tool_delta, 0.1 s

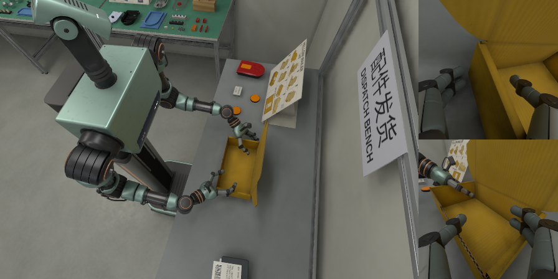R 2 984 313, 81 22 55, 58 -11 -81, 73, tips 0 -46 146, 12 44 147, -12 44 146. L 138 1040 500, 53 55 -65, -58 -32 -75, 74, tips 0 45 143, 12 -47 147, -12 -46 146. Base. Camera 1076, -8 88 47, 100 9 0

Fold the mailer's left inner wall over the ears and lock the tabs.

R495499499500498498501t500499500i500500500m500500501 L492499500498502502501t500494500i500500500m500497500 B500500500
